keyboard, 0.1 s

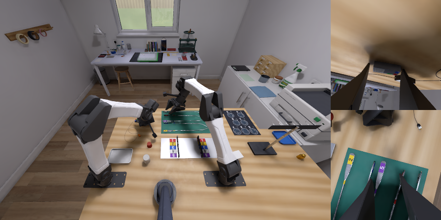R 19 558 535, -45 86 -22, -45 -1 89, 44. L -137 633 481, -25 78 57, -92 0 -40, 52. Camera 1517, 0 72 70, 100 0 0

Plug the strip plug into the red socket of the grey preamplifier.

L> z3
